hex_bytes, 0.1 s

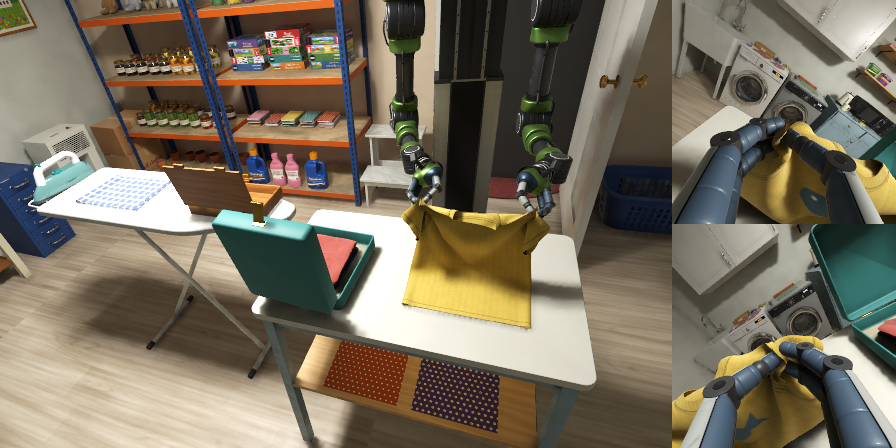R 163 614 920, -34 17 -93, -81 44 38, 0, tips 0 -11 144, 12 3 145, -12 3 145. L 428 615 824, -33 18 -93, -85 -48 22, 0, tips 0 4 144, 12 -8 146, -12 -7 146. Base. Camera 846, -7 58 81, 99 12 0

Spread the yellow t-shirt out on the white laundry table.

7FE801806800800800FFF8008008008008008008008008007FE7FF806800800800FFF800800800800800800800800800805801800
